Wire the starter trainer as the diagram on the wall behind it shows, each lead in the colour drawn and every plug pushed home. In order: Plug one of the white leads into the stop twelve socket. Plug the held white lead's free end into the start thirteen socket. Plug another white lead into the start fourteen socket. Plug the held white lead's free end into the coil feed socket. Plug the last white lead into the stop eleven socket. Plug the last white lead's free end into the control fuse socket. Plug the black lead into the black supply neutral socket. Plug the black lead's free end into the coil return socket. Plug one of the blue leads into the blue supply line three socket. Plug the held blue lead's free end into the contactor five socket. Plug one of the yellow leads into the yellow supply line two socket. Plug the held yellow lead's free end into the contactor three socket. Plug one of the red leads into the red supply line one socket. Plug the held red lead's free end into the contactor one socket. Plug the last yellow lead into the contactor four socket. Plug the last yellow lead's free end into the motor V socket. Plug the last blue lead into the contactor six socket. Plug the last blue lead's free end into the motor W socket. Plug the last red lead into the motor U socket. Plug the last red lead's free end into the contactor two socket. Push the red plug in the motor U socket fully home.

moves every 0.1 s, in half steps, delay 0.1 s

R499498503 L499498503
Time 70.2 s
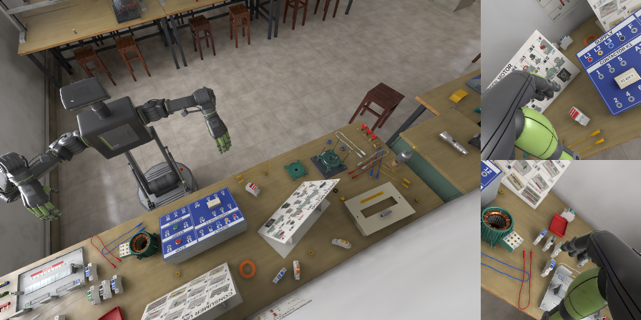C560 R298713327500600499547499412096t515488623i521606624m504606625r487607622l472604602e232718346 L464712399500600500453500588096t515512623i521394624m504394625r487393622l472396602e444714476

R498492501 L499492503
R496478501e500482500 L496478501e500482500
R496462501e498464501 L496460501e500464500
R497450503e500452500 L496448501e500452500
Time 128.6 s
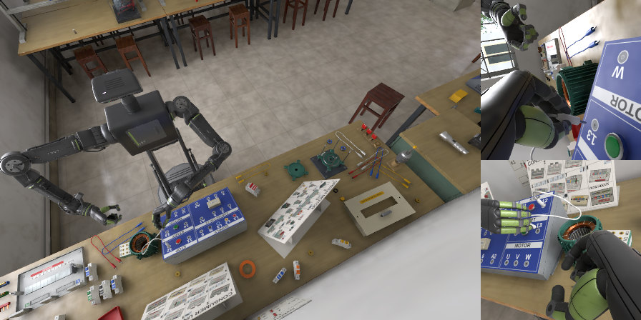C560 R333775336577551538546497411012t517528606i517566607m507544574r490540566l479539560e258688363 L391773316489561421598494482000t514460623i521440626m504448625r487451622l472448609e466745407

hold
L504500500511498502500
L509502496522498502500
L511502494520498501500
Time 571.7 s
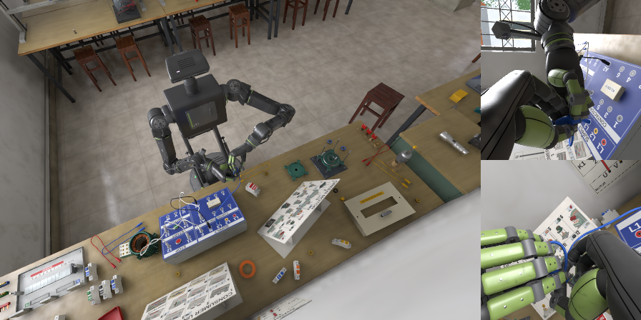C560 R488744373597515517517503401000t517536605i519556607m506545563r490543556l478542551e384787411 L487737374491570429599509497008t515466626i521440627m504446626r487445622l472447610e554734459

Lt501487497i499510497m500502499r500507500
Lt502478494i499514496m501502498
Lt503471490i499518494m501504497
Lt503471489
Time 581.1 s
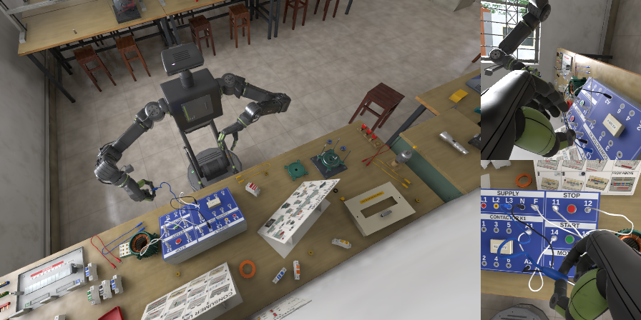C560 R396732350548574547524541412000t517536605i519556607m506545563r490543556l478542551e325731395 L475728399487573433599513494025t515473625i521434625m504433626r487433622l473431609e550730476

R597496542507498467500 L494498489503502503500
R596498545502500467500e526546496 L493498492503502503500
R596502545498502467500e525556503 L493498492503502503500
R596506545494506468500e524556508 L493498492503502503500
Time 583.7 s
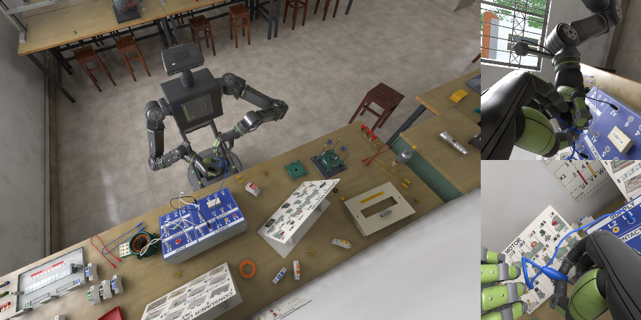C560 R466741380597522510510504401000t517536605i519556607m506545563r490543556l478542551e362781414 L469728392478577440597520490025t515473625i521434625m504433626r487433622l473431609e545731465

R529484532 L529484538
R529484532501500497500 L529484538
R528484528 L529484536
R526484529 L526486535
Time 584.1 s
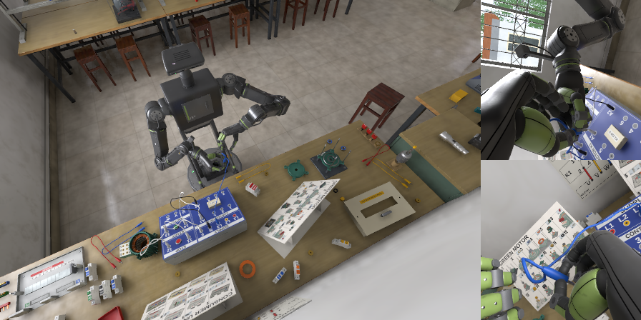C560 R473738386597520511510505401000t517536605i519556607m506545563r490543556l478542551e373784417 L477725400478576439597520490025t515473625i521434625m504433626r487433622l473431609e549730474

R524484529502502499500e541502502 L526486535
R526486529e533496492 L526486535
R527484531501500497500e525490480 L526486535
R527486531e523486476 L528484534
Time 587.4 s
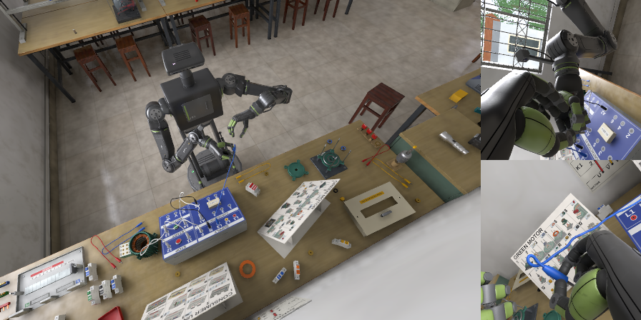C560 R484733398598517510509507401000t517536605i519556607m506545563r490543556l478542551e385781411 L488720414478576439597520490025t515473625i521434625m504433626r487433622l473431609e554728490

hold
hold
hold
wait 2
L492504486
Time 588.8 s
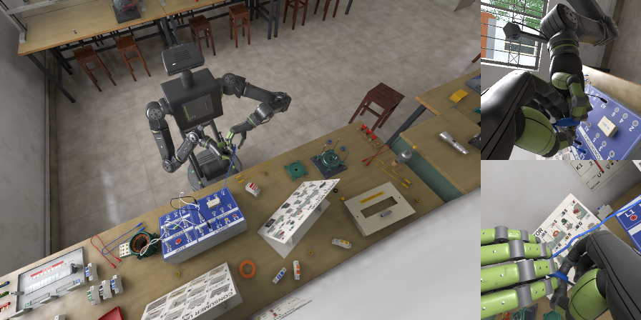C560 R484733398598517510509507401000t517536605i519556608m506545563r490543556l478542551e385781411 L485725398479578441598518490025t515473625i521434625m504433626r487433622l473431609e550730476

hold
hold
hold
L496498501
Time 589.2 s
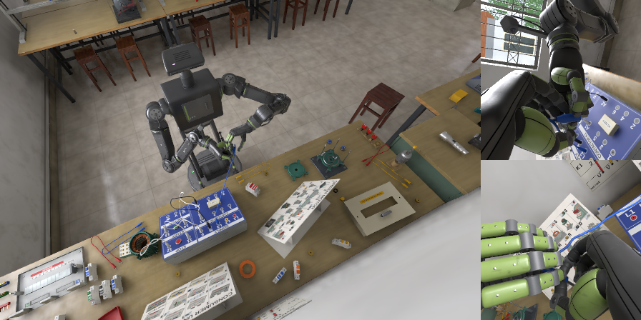C560 R484733398598517510509507401000t517536605i519556608m506545563r490543556l478542551e385781411 L485725398480578440598518490025t515473625i521434625m504433626r487433622l473431609e550730475

hold
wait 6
L497498503
L496498506t500494500i500505500m500506500r500506499l500505500
hold
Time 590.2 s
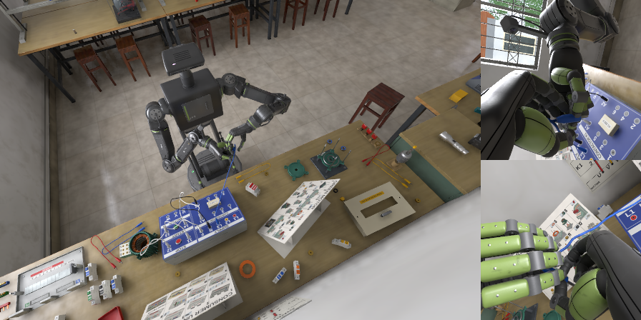C560 R484733398598517510509507401000t517536605i519556608m506545563r490543556l478542551e385781411 L485726398480578440598518490025t515473625i521434625m504433626r487433622l473431609e550730476

Lt500494500i500505500m500506500r500506500l500505500
L496498501t500494500i500505500m500506500r500505500l500505500
Lt500495500i500505500m500506500r500505500l500505500
Lt500495500i500505500m500506500r500505500l500505500
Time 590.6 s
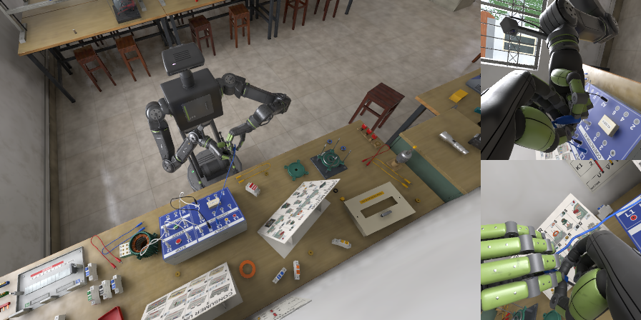C560 R484733398598517510509507401000t517536605i519556608m506545563r490543556l478542551e385781411 L484726398480578440598518490010t515465625i521440626m504441626r487441622l472438609e550730476

Lt500499499i500501499m500506499r500505500l500505500
Lt501495498i500503499m500502499r500506500l500507500
Lt501487495i500507497m500502498
Lt502480493i499511497m501503498
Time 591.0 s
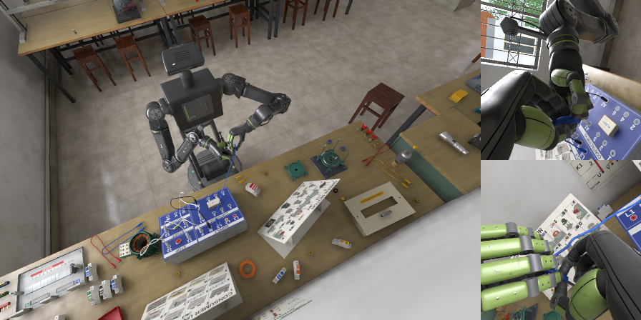C560 R484733398598517510509507401000t517536605i519556608m506545563r490543556l478542551e385781411 L484726398480578440598518490005t515464624i521441626m504446625r487448622l472445609e550730476

Lt501484495i499510497
hold
Lt502487495i499511496
hold
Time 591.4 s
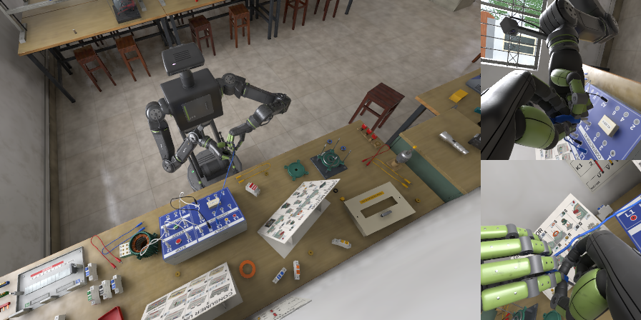C560 R484733398598517510509507401000t516536605i519556608m506545563r490543556l478542551e385781411 L484726398480578440598518490003t515461624i521441626m504445625r487449622l472447609e550730476

hold
hold
hold
hold
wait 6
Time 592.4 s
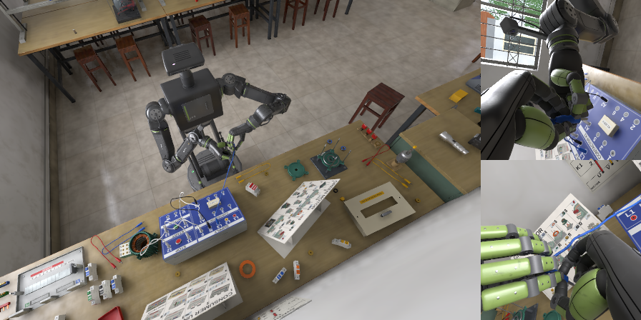C560 R484733398598517510509507401000t516536605i519556608m506545563r490543556l478542551e385781411 L484726398480578440598518490003t515462624i521441626m504446625r487449622l472447609e550730476

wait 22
Rt502509496
Lt501487496i500512496m500502499
hold
hold
hold
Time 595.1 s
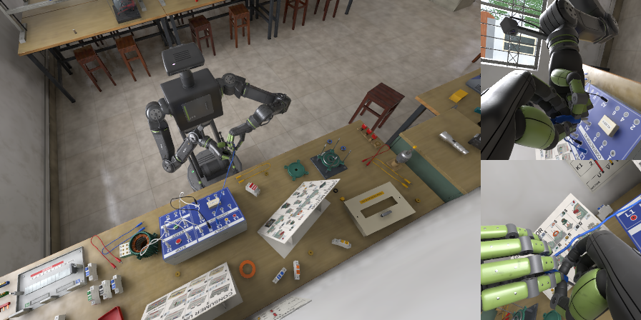C560 R484733398598517510509507401000t517536605i519556608m506545563r490543556l478542551e385781411 L484726398480578440598518490003t515462624i522442626m504446625r487449622l472447609e550730476

hold
R494504489502500499500 L493504492
R490510478 L490510480
R488512473 L488514473
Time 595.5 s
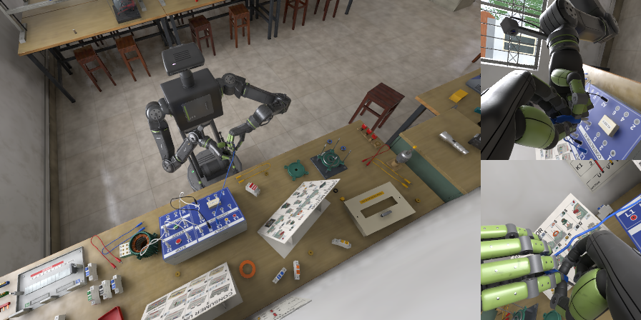C560 R484733397598517510509507401000t517536605i519556608m506545563r490543556l478542551e385781411 L484726398480578440598518490003t515462624i522442626m504446625r487449622l472447609e550730475

R488512473 L488514473
R486510475 L489512476
R490510478 L488512479
R493506488 L491508488
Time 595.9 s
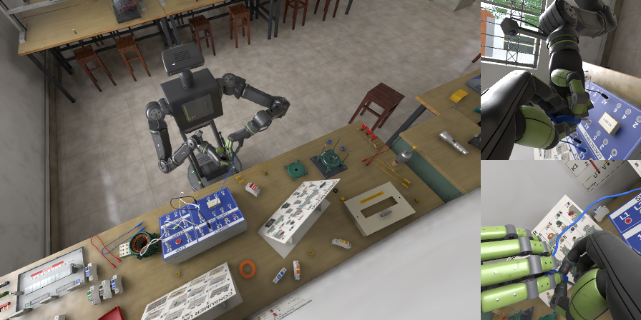C560 R482736390598517510509507401000t516536605i519556608m506545563r490543556l478542551e378781410 L482729391479578440598518490003t515462624i522442626m504446625r487449622l472447609e547732470

R496500495
L498498501t502486495i499512495m500503499
hold
Rt502508497i502492496 Lt503483493i498513494
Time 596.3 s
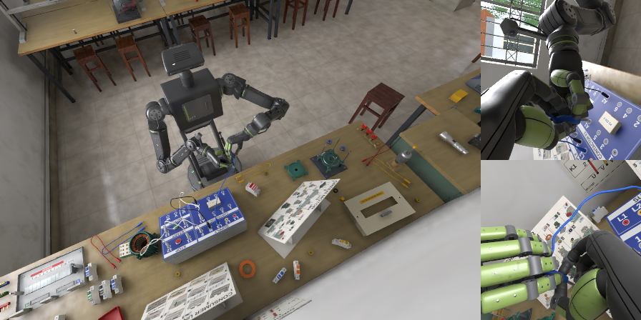C560 R481737389598517510509507401000t516536605i519556608m506545563r490543556l478542551e377780410 L481730390480578440598518490003t515462624i522442626m504446625r487449622l472447609e547732469

Rt501503499i501497499
Rt500499500i500501500 Li499514495
Rt500497500i499503500 Lt503483494m500503498
Rt500495500i499505499
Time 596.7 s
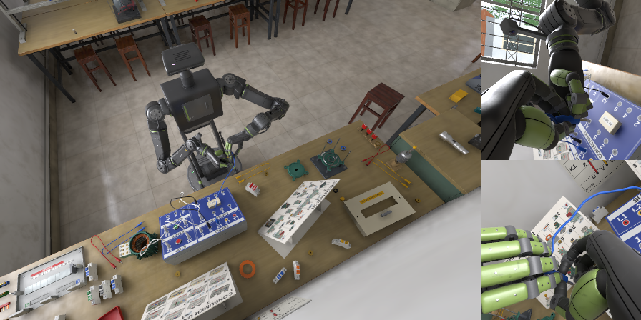C560 R481737389598517510509507401001t516535606i519557608m506545563r490543556l478542551e377780410 L481730390480578440598518490002t515461624i522442626m504446625r487449622l472447609e547732469

Rt500492500i498509499m500499505r500500503l500499501
Rt501491501m500498507r500499504l501498505 Lt504483494i498516494m500505498
Ri499504500m500498508r500498507l500499504 Lr500501500
R496500501t501500500m500500506r500499504l500499503 Lt505483493i497516493l500501500
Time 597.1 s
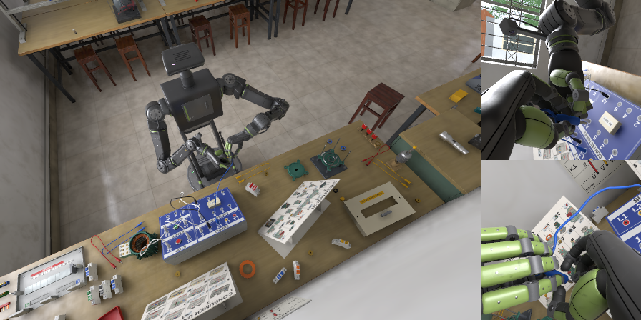C560 R481737389598517510509507401014t516526606i517566607m506543569r490542559l479540554e377780409 L481730390480578440598518490000t513459623i523442626m504448624r487449622l472447609e547732469

R489508500t501503500m500501504r500501503l500500502 Lt504484494i497511496
R478518500r500500502 Lt504487496i497510497
R462516495501500502500l500500502e448496503
R445510491501500504500t500501500m500500501r500500502e433486493 Lr500501500l500501500
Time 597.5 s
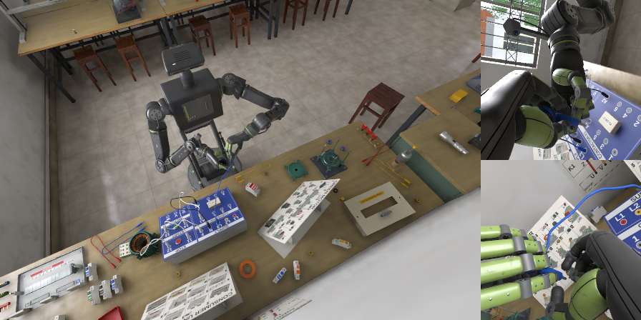C560 R479740389598517510509508401013t518527606i517566607m506544573r490541564l478540557e371781411 L482730390480578440598518490000t512458623i522441627m503449624r487450622l472448609e547732469

R431502481502498512500r500500502l500500502 Lt504487495i499513495
R425498473505498519500 L492498497499500498500
R428492461509496531500r500499501 L465496475497502497500t504486494i499514495m501502499
R433494453513494540500l501499501 L436498449493502494500m501503499
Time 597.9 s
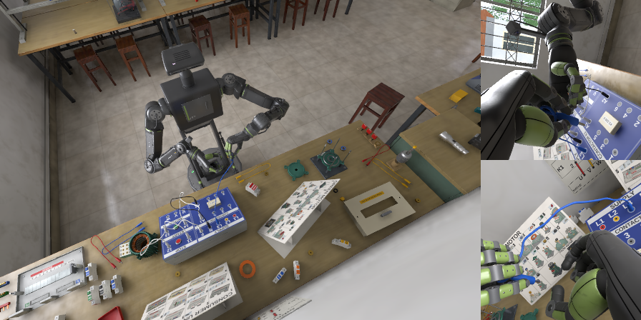C560 R464741384595527512509512401012t517528606i517566607m506543574r490541566l478540559e356771403 L480730389480578440598517490000t513458623i522440627m503449624r487451622l472449609e545732466

R435498446513492546500 L424502435491502493500t504485494
R434502444514492548500 L425508432489502493500t504484494i498515495e454492430
R429506443514488548500 L430516433489502493500t504482493e453496437
R426510445513484544500 L436526432489502493500t504481492i497516494m500504498e451502444
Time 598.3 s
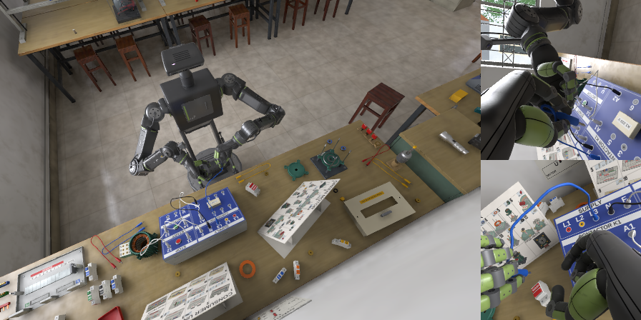C560 R450743372580556521508525403012t517528606i517566607m506543574r490540566l479539560e347753391 L465732374483575436598512487000t513457623i523440627m504449624r487451622l472449609e535731450

R417518446512482538500 L444540431488502492500
R410528449509480529500 L453550432486502492500i497517494
R405538457504478516500 L464560434486502492500
R404546468499478503500 L475568439488502492500
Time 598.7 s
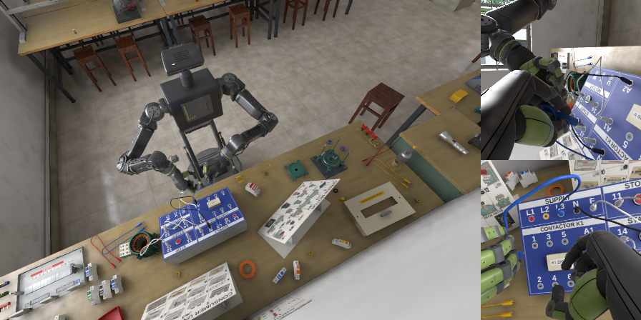C560 R430749361560572536514535407012t517528606i517566607m506543574r490540566l479539560e335745393 L453741359485570430599505484000t512456623i522440627m504450624r487451622l472449609e525734441

R411548480491480488500e407472570 L487570449489502493500
R422548491488482479500 L494566457490502495500
R431544498486486475500 L501560463492500495500
R444538504486490475500 L504554471494500496500
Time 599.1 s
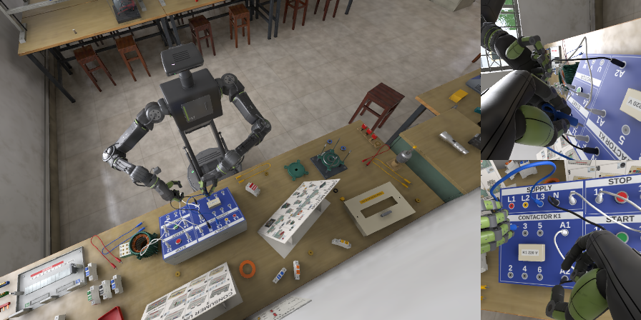C560 R412759357561568542531528409012t517528606i517566607m506543574r490540566l479539560e316739409 L450756347487566426598499482000t513457623i522440627m503450624r487451622l472449609e517740438

R453536505486490475500e472524562 L506550476495500498500
R454540509486490473500e493568567 L509548477495500498500
R444550515481490467500 L509548477495500498500
R439552519478490464500 L508542482497500497500
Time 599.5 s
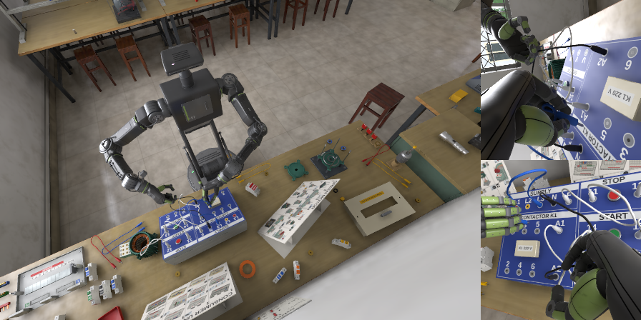C560 R401768358571559540542511410012t517528606i517566607m506543574r490540566l479539560e313750424 L452767341489564424598496482000t513457623i522439627m503450624r487451622l472449609e513745437

R461534515484494476500 L505524492
hold
R503498503
hold
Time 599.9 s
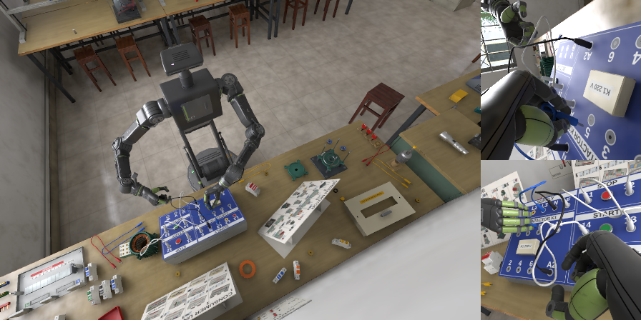C560 R394773359577551537545496411012t517528606i517566607m506543574r490540566l479539560e316759431 L452772339489563423598495482000t513457623i522439627m503450624r487451622l472449609e511746437

hold
hold
R503496503
L501494504
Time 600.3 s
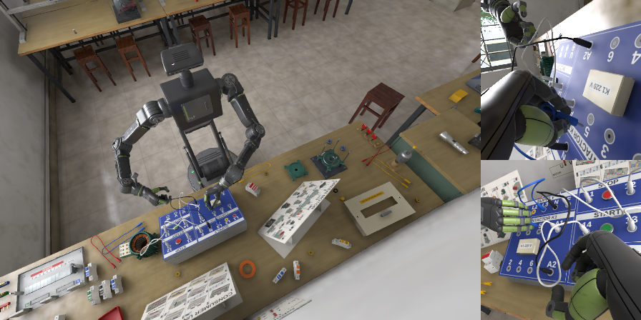C560 R394773359577551538546497411012t517528606i517566607m506543574r490540566l479539560e316759431 L452772339489563423598495482000t513457623i522439627m503450624r487451622l472449609e511746437

hold
hold
hold
hold
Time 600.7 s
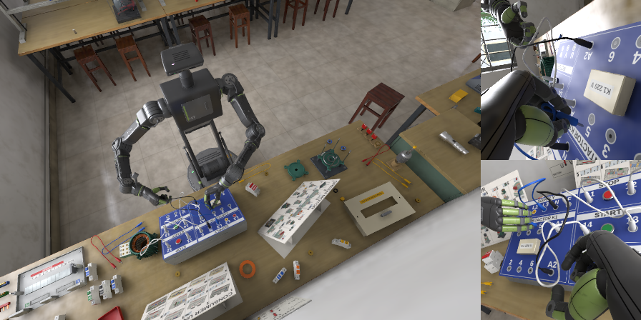C560 R395773359577551538546497411012t517528606i517566607m506543574r490540566l479539560e316759431 L453771339489563423598495482000t513456623i522439627m504450624r487451622l472449609e512746437

hold
hold
hold
hold
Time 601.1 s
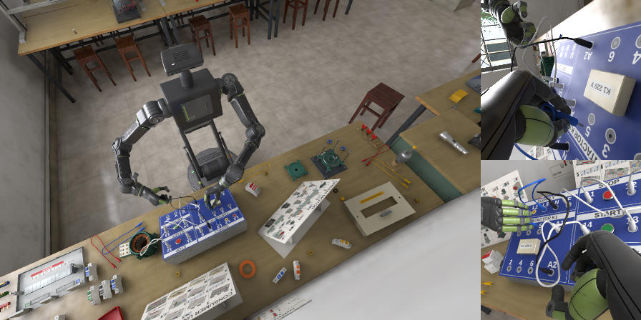C560 R395773359577551538546497411012t517528606i517566607m506543574r490540566l479539560e316759431 L453771339489563423598495482000t513456623i522439627m504450624r487451622l472449609e512746437

hold
L503498501508500505500
L504498500516500509500
L503498501519502512500
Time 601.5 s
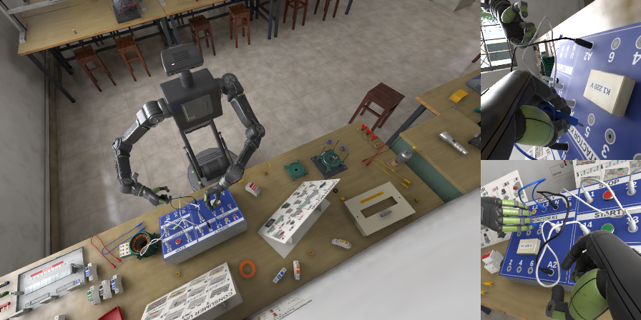C560 R395773359577551538546497411012t517528606i517566607m506543574r490540566l479539560e316759431 L453772339488566426598498482000t513456623i522439627m504450624r487451622l472449609e510745436

L503500501519502512500
L504500500521500509500
L504500500521500509500
L504500500514500508500
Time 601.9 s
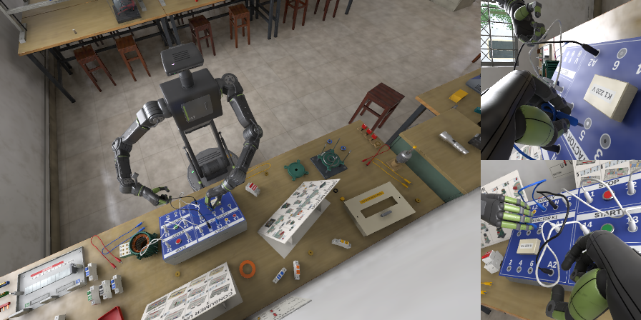C560 R395773359577551538546497411012t517528606i517566607m506543574r490540566l479539560e316759431 L453772339482575437598509482000t513456623i522439627m504450624r487451622l472449609e507743433

L503502501506500504500
L503504501
L502504499
hold
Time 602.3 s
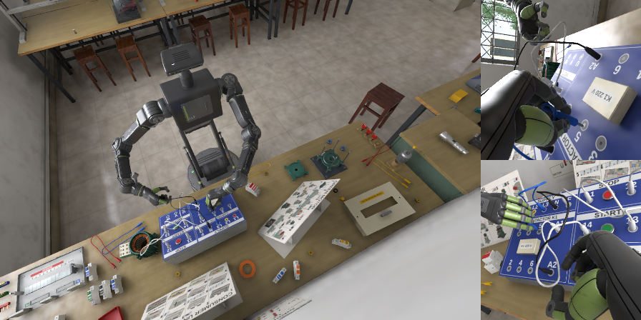C560 R395773359577551538546497411012t517528606i517566607m506543574r490540566l479539560e316759431 L453773339479578440598513482000t513456623i522439627m504450624r487451622l472449609e505742432

hold
Lt503488496i499514495m501501500r500501500l500501500
hold
hold
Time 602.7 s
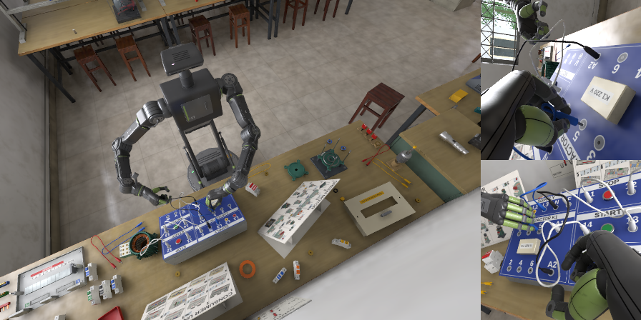C560 R395773359577551538546497411012t517528606i517566607m506543574r490540566l479539560e316759431 L453774339479578441598513482000t513457623i522440627m504450624r487451622l472450609e505742432

Li498514495m500502499
L503500503
hold
Lt504485494i498516495
